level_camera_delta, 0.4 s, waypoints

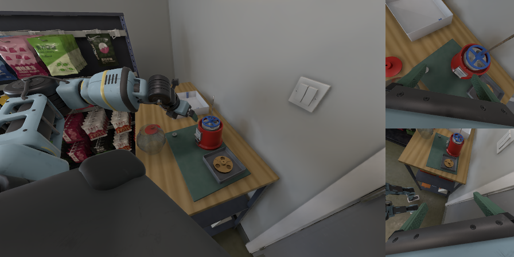R 288 156 -36, -15 78 61, 66 -38 65, 110. L -37 332 489, 32 80 51, 87 -3 -49, 108. Base. Head 39 40. Camera 1371, 0 64 77, 100 0 0

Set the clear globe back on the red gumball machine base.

R500500500500500500500 L335515489483447507502 B500500500 E499500
